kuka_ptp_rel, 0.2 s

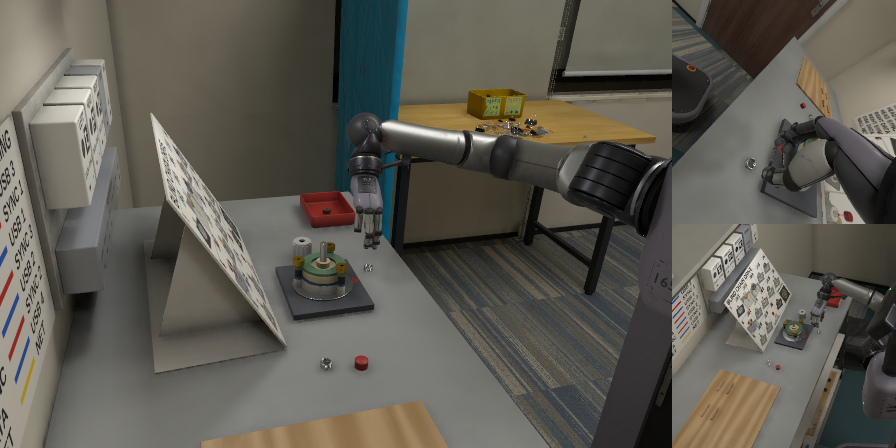R joints 120 116 74 94 -66 -93 -76, 287 -468 69, 2 0 -100, 52 85 1, 30, tips 13 18 105, 20 60 106, 5 61 105, -8 34 55. Torso joints 657. Base. Camera 872 263 546, -51 -74 -43, -83 56 4

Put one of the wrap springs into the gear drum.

PTP_REL {A1 -0.52, A2 -2.53, A3 -2.76, A4 -2.53, A5 0.71, A6 -1.40, A7 -6.26}
GRIP(29.9)
